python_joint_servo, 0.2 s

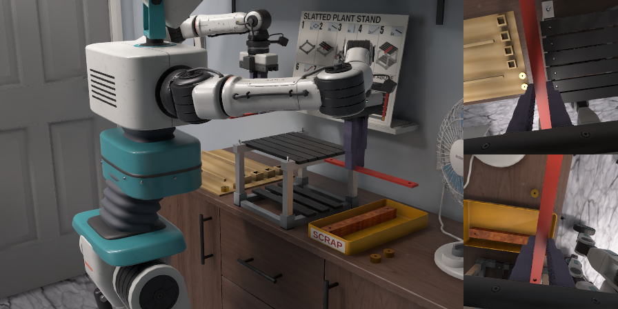R joints 101 61 -92 107 -83 96 -49, 436 -304 218, 0 0 -100, -100 -9 0, 21. L joints 109 34 -93 97 -74 95 -114, 458 144 273, 0 0 -100, 7 -100 0, 21. Torso joints 387. Base. Camera -528 -1361 642, 49 83 -27, 86 -51 -2
right.servo_j([1.765, 1.066, -1.604, 1.862, -1.443, 1.676, -0.858])
right.gripper.move(0.021)
left.servo_j([1.902, 0.601, -1.631, 1.687, -1.287, 1.666, -1.984])
left.gripper.move(0.021)
torso.move(0.387)
base.move(0.000, 0.000, 0.000)

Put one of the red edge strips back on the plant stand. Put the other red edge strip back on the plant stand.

right.servo_j([1.802, 0.977, -1.602, 1.850, -1.399, 1.691, -0.906])
right.gripper.move(0.000)
left.servo_j([1.900, 0.591, -1.629, 1.683, -1.286, 1.661, -1.978])
left.gripper.move(0.000)
